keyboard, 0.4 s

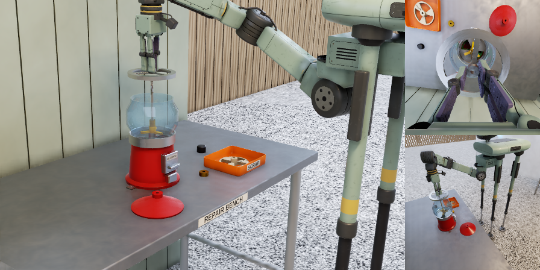R -145 281 1576, 0 100 0, -50 0 -87, 22. Base. Camera 645, 1 30 95, 100 -2 0

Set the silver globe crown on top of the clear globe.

> a1 f6 w1 x20
